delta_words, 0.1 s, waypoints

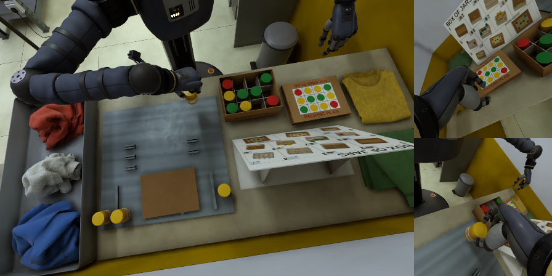R -92 574 339, 2 100 2, 78 -3 63, 24, tips 15 20 124, 15 72 125, 6 45 63, -10 41 57, -22 41 51. L 383 580 495, 0 100 0, -16 0 99, 13, tips 15 -27 124, 15 -66 125, 7 -44 74, -10 -40 66, -22 -39 59. Base. Camera 733, -5 96 28, 100 6 0

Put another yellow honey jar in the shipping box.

R right 47 up 3 away 21 cw 1 close 14t501514497i502486497m500500500r500500500l501499500 L right 0 tipaway 0t500500500i499500500m500500500r500500500l500500500 B500500500
